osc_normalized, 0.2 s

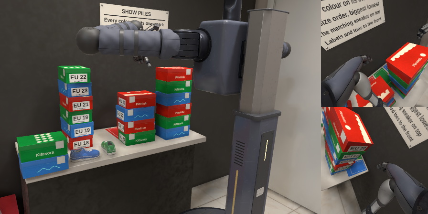R 424 -267 365, 7 -11 -99, 85 53 0, 96, tips 15 -25 116, 21 118 116, 4 120 117, -12 119 113, -27 112 96. L 459 131 409, -4 -37 -93, -94 34 -9, 96, tips 15 25 116, 21 -119 116, 4 -119 117, -13 -120 114, -28 -115 94. Base. Camera -664 855 508, 78 -57 -23, -58 -81 4

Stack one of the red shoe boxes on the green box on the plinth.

[0.000, 0.000, 0.000, 0.000, 0.000, 0.000, -1.00, 0.000, 0.000, 0.000, 0.000, 0.000, 0.000, 0.000, 0.000, 0.000, 0.000, 0.000, 0.000, 0.000, 0.000, 0.000, 0.008, -0.058, 0.102, 0.040, -0.007, 0.043, -1.00, 0.000, 0.000, 0.000, 0.000, 0.000, 0.000, 0.000, 0.000, 0.000, 0.000, 0.000, 0.000, 0.000, 0.000, 0.000, 0.000, 0.000, 0.000]
